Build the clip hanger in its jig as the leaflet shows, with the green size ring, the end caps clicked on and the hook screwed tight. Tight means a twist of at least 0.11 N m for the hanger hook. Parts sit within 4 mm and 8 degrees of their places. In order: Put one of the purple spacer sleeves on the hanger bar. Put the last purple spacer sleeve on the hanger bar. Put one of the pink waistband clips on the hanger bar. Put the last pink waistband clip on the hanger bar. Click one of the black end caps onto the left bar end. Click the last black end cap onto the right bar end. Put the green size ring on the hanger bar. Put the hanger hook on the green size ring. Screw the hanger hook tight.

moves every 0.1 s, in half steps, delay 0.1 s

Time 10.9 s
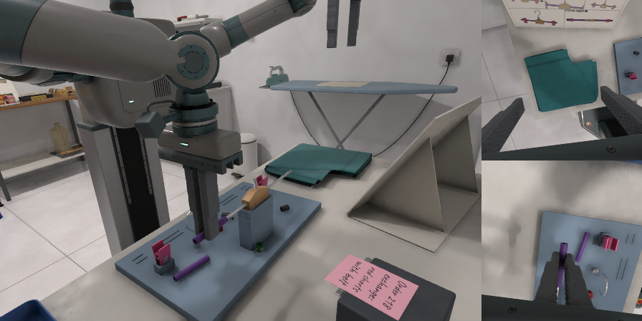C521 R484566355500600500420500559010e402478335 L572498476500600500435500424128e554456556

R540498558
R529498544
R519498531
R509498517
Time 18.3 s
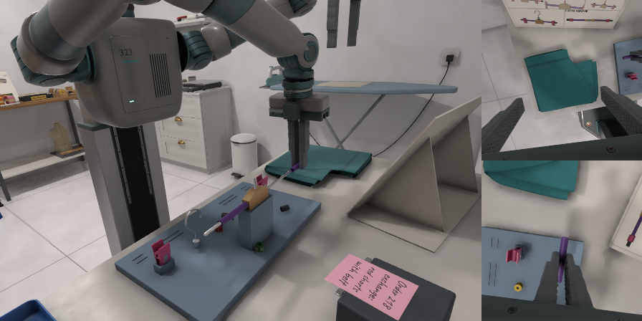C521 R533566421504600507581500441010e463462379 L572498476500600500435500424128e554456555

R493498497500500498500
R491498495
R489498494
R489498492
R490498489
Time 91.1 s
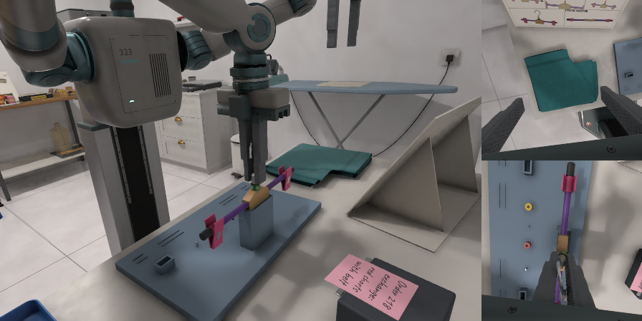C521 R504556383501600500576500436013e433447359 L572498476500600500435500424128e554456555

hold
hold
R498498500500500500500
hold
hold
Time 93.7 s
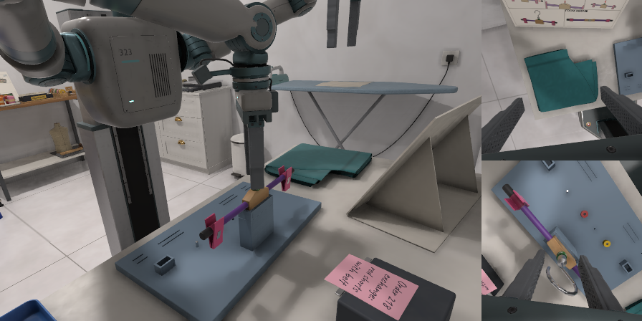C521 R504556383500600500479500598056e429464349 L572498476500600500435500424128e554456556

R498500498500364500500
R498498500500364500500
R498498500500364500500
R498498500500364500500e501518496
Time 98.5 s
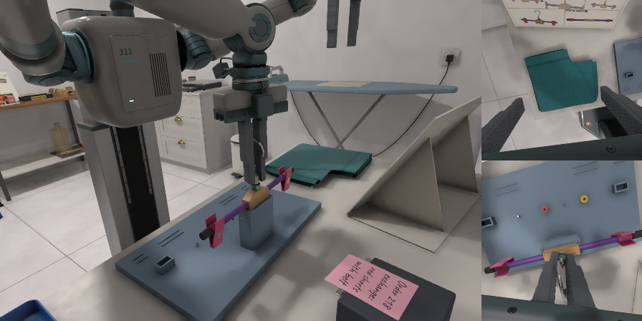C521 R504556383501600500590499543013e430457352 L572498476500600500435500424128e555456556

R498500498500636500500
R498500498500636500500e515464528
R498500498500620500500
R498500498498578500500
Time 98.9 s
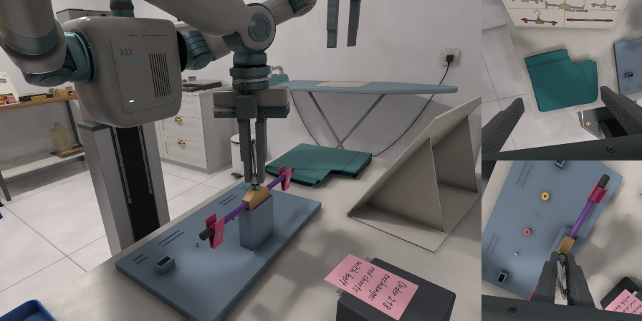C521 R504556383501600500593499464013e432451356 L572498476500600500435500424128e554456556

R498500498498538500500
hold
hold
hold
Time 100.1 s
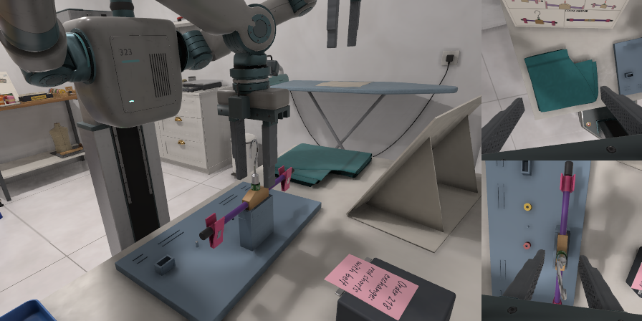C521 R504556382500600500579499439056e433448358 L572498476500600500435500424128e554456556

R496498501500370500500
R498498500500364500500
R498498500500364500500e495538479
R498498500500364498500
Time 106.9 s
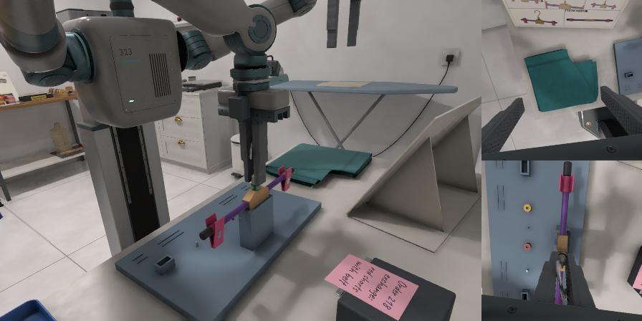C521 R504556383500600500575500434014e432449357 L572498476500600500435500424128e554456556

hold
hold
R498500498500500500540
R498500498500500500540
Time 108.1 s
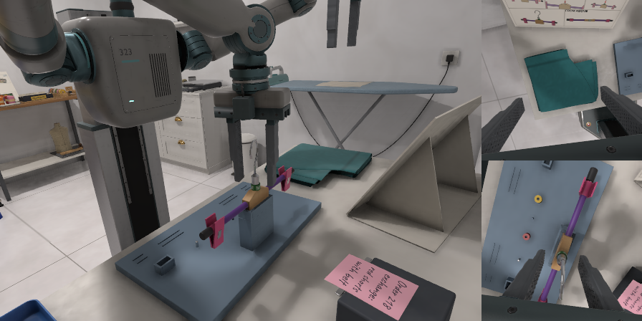C521 R504556382501600500595499468056e431452355 L572498476500600500435500424128e554456556

R496498501500364500500
R496498501500364500500e497534484
R498498498500364500500
R498498498500364500500
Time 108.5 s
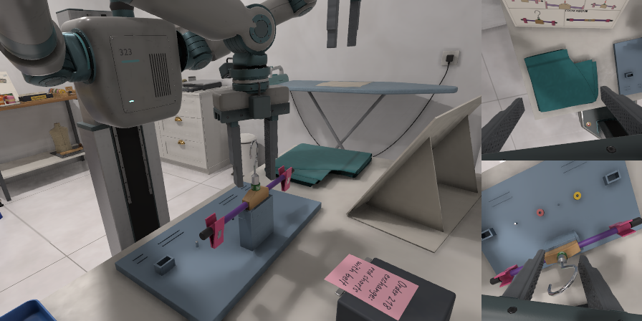C521 R504556383500600500589500546056e430458352 L572498476500600500435500424128e554456556

R498498500500364500500
R498498500500364500500e500528490
R496498501500364500500
R496498499500364500500
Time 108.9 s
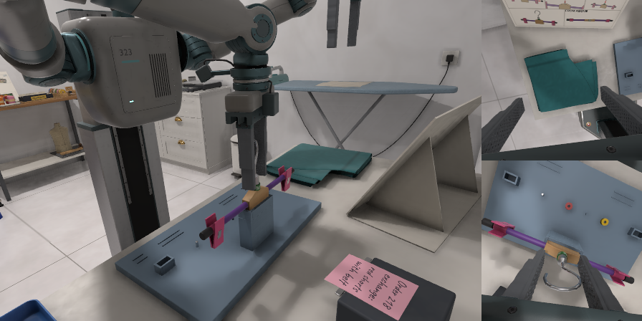C521 R504556382500600500528500596056e430463349 L572498476500600500435500424128e554456556

R496500499500362500500
R498500500500362500500e503526493
R498500500500364500500
R498498500500364500500
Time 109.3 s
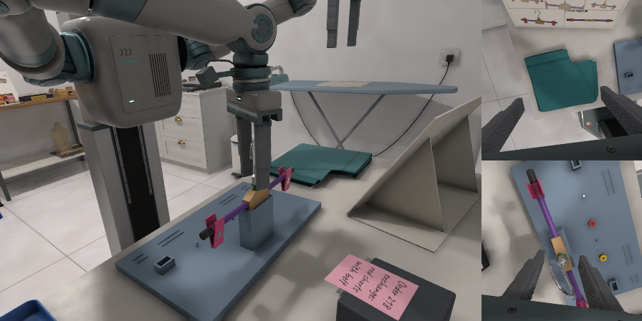C521 R504556382500600500458500591056e429468348 L572498476500600500435500424128e554456556

R498498500500364500500e503524495
R498498500500364500500
R498498498500364500500
R498498498500364500500e504518497
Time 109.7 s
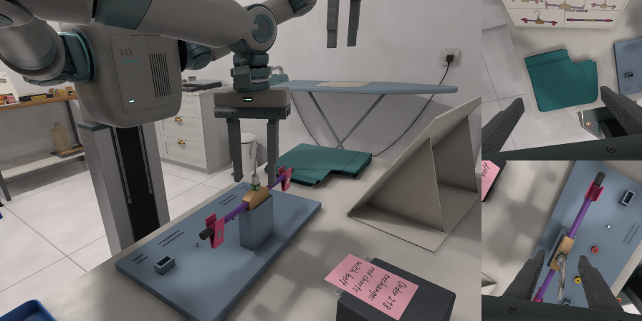C521 R504556382500600500403500523056e429471347 L572498476500600500435500424128e554456556

R498500500500362500500
R498498500500362500500
R496498501498364500500
R496498501498364500500e502516498
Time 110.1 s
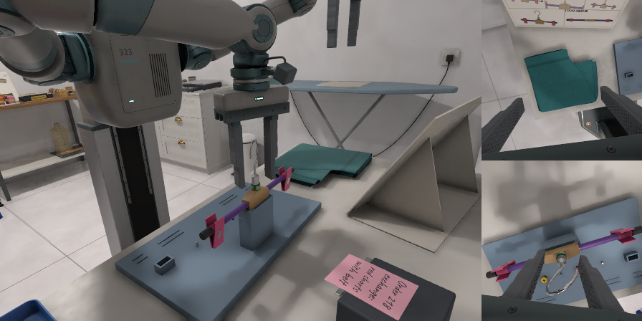C521 R504556382500600500417500445056e429474346 L572498476500600500435500424128e554456556

R498500500500364500500
R498498500500364500500
R498498498500368500500e502516498
R498498500500404500500
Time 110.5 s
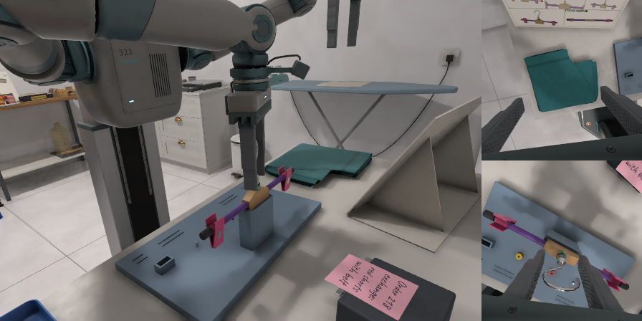C521 R504556382500600499482500402056e428477345 L572498476500600500435500424128e554456556

R496500501498448500500
hold
R498498500500494500460
R498498500500498500460
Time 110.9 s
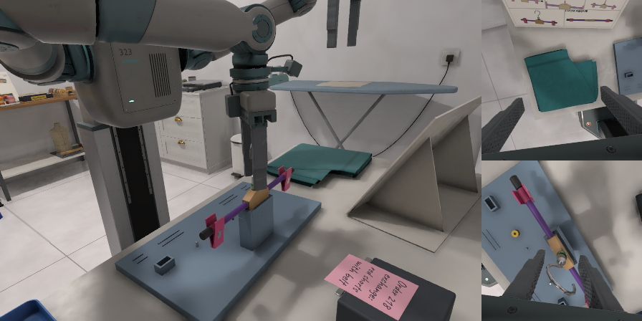C521 R504556382500600499524499403056e428478345 L572498476500600500435500424128e554456556

R498498500500500500460
R498498500500500500483
R497500496500506500500
R497500496500540498500
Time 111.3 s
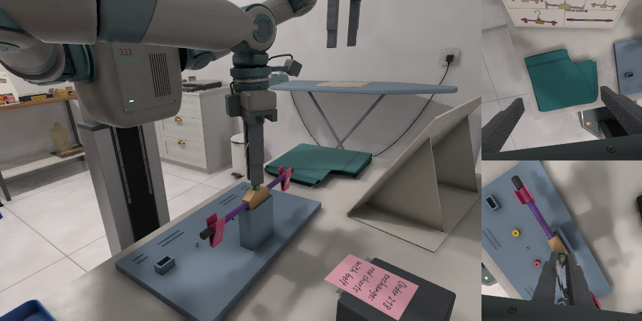C521 R504556383500600500525499403014e428478345 L572498476500600500435500424128e554456556

R498500498498580498500e503490504
R498500498498610500500
R498500498500624500500
R498500498500628500500
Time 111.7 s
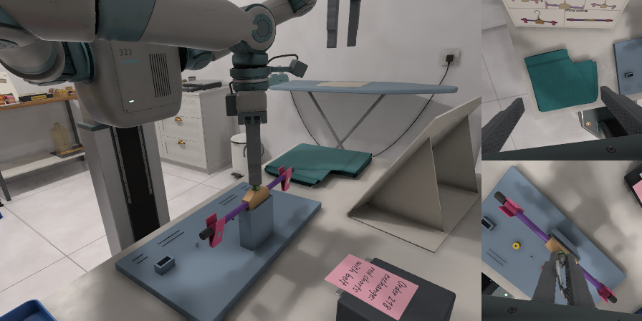C521 R504556383500600500489500401014e428477345 L572498476500600500435500424128e554456556

R498500498498628500500e505484505
R496500499500628500500
R496500499500628500500
R496500499500630500500e503484506
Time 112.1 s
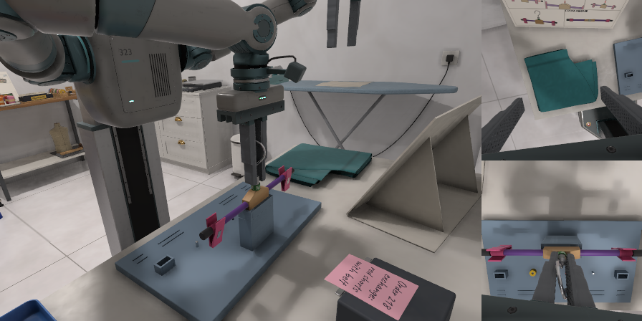C521 R504556383500600500423500436014e429474346 L572498476500600500435500424128e554456556

R496500499500630500500
R496500499500628500500
R496500499500624500500
R496500499500600500500
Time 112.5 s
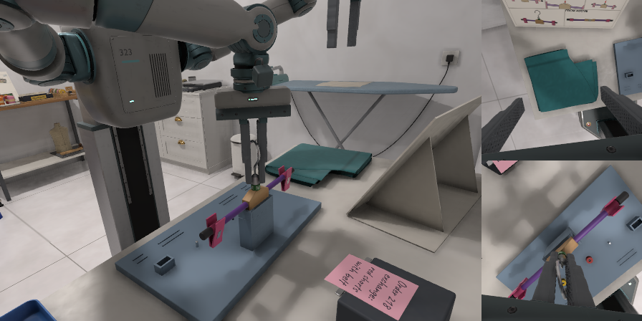C521 R504556383500600500400500507014e429472346 L572498476500600500435500424128e554456556

R496500499500572500500
R496500499500550500500e505490505
R498500498500540500500
R498500498500536500500
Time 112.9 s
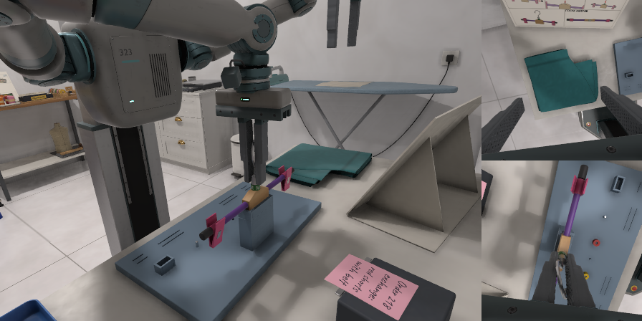C521 R504556383500600500416500554014e429470347 L572498476500600500435500424128e554456556

R498500498500534500500
R496500499500534500500
R496500499500534500500
R496500499498528500500
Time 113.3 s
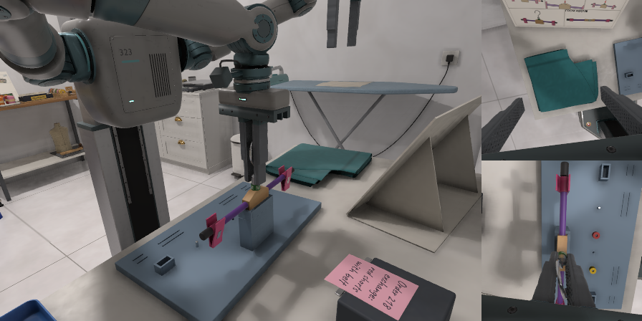C521 R504556383500600500429499570014e429469347 L572498476500600500435500424128e554456556

R496500499498522500500
R498500498500516500500
R498500498500514500500
R498500498500512500500
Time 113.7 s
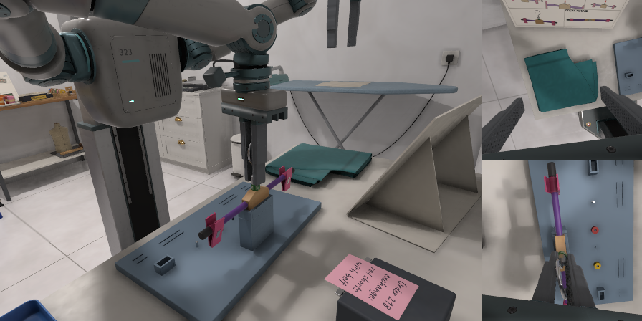C521 R504556383500600500439500579014e429468347 L572498476500600500435500424128e554456556

R498500498500512500500
R498500498500512500500
R498498500500498500500
hold
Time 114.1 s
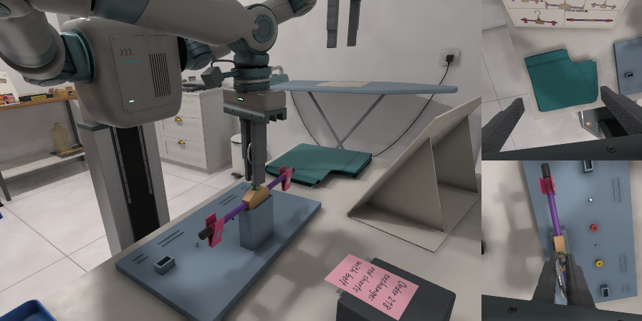C521 R504556383499600500445499583014e429468348 L572498476500600500435500424128e554456556

hold
hold
hold
R496498499500498498525
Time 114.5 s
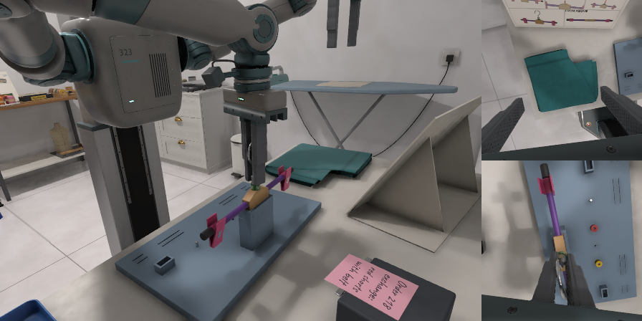C521 R504556383499600500443499582014e429468348 L572498476500600500435500424128e554456556

hold
hold
R498498500
R498492500
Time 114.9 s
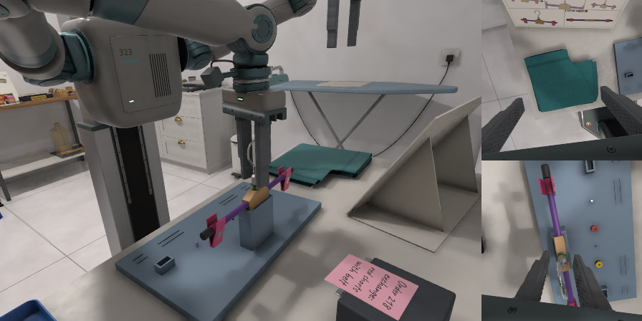C521 R504556382500600500442500582039e429468347 L572498476500600500435500424128e554456556

R498474500
R498448500
R498414500
R498390502500500500540
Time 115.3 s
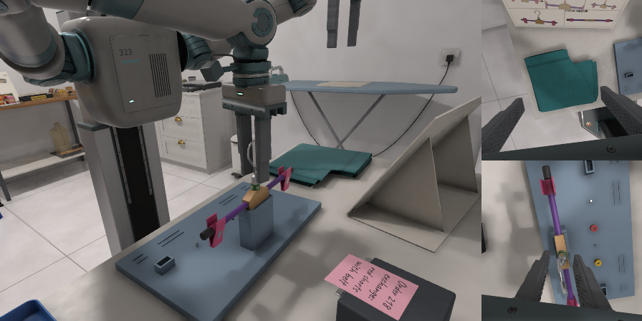C521 R504553382500600500442500582039e428466348 L572498476500600500435500424128e554456556

R496374501500500500540e489438518
R496374501500500502536e489438520
R496386501e491446520
R498406500e495458517
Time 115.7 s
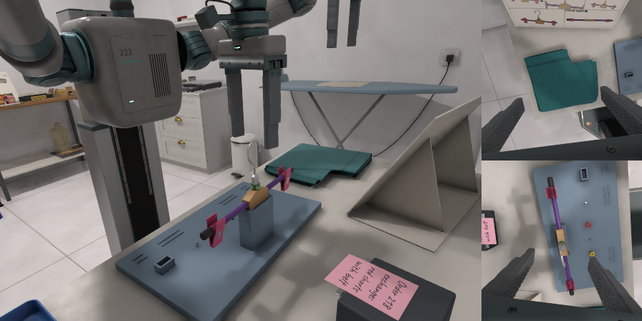C521 R504533383500600500442500582089e426456350 L572498476500600500435500424128e554456556

R498432500500500500500
R498456500
R496478501
hold
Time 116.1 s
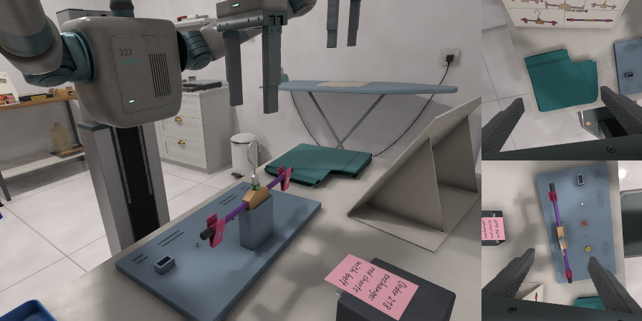C521 R504520383500600500442500582089e424450352 L572498476500600500435500424128e554456556

hold
hold
hold
hold
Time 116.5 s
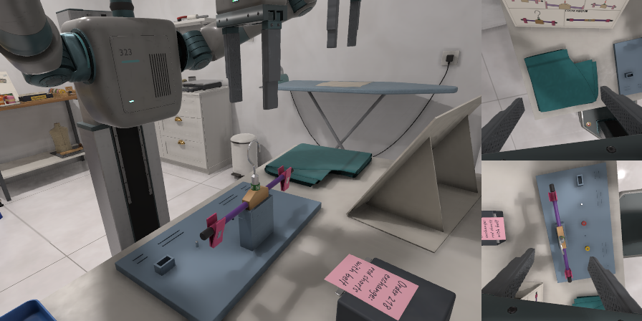C521 R504519383499600500442500582089e424449353 L572498476500600500435500424128e554456556

hold
hold
hold
hold
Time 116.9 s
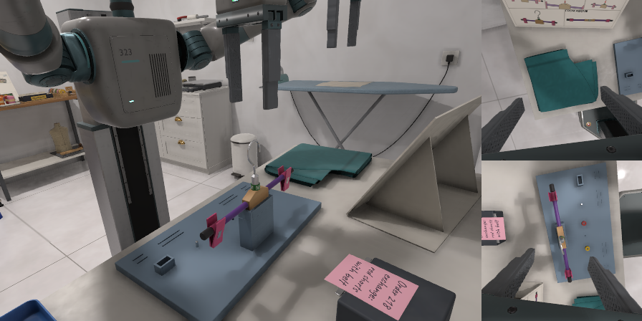C521 R504519383499600500442500582089e424449353 L572498476500600500435500424128e554456556

hold
hold
hold
hold
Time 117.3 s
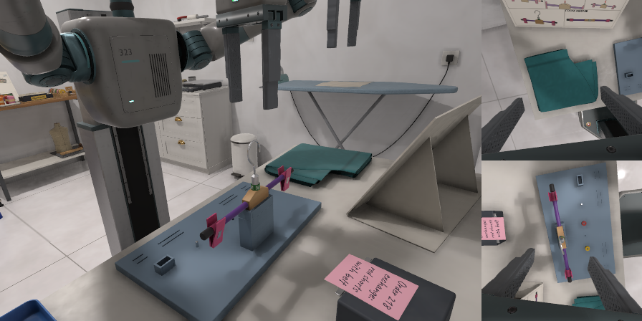C521 R504519383499600500442500582089e424449353 L572498476500600500435500424128e554456556

done
